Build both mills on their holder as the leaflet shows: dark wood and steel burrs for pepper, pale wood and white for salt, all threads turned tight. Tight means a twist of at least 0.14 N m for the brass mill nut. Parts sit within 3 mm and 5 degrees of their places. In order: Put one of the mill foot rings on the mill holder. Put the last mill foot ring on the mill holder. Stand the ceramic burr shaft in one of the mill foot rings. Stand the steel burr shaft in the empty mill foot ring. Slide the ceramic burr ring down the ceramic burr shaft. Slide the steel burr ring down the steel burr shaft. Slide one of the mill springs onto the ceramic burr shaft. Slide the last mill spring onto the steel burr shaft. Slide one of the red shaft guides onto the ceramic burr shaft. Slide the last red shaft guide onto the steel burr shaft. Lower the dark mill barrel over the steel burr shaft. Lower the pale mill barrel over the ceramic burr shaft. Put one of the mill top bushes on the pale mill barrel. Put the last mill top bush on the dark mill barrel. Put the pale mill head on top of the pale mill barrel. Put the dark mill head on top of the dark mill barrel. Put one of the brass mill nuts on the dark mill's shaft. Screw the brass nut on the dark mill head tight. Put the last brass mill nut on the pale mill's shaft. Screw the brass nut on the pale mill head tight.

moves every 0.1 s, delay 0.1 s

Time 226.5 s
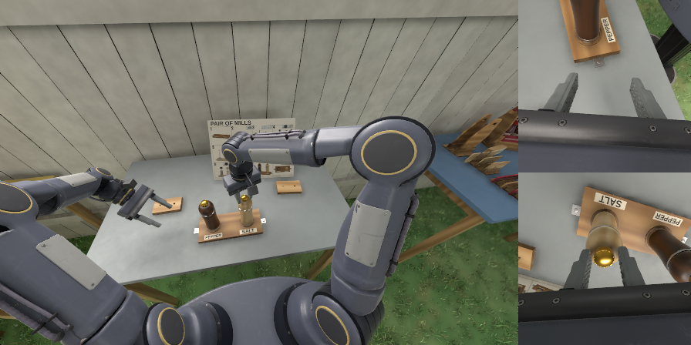C547 R484631335500600500419500441034e547543298 L412645326570570488483500402067e397556276

R501500499500444500500
R501499499500444500500
R501499499500444500500
R501499499500445500500
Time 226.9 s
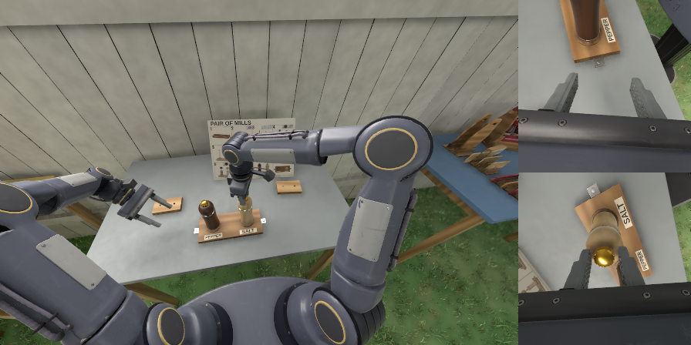C547 R484631335500600500490500400034e550545302 L412645326570570488483500402067e397556276

R501500499500445500500
R501500499500445500500
R501500499500446500500
R501500499500445500500
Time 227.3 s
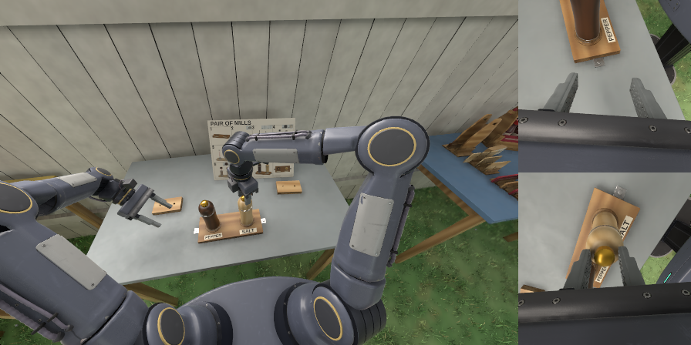C547 R484631335500600500567500426034e553549306 L412645326570570488483500402067e397556276

R501499499500445500500e509512514
R501499499500445500500
R501500500500446500500
R501500499500444501500
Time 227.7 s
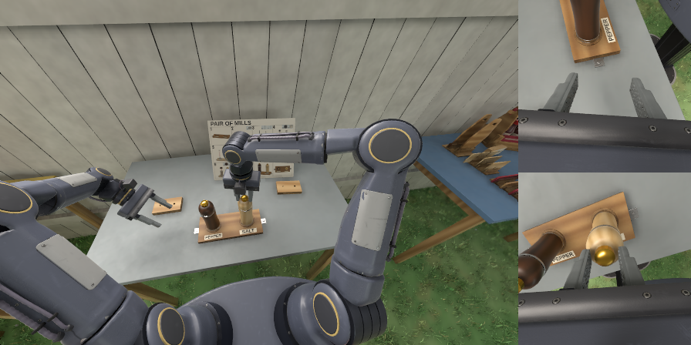C547 R484631335500600500600500500034e557553311 L412645326570570488483500402067e397556276

R501499499500445501500
R501499499500445500500
R501500499500448500500
R501500499500467500500
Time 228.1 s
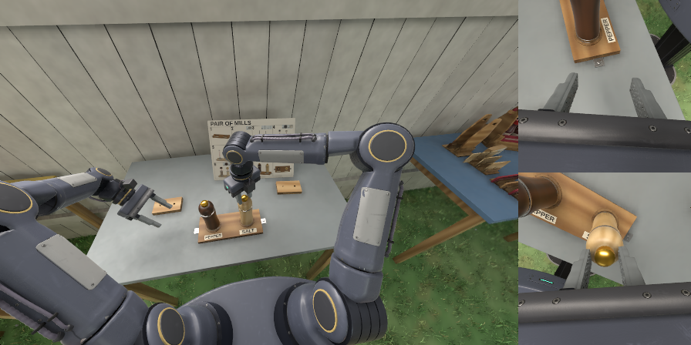C547 R484631335500600500567500574034e559559316 L412645326570570488483500402067e396556276

hold
hold
R501500499500500500466
hold
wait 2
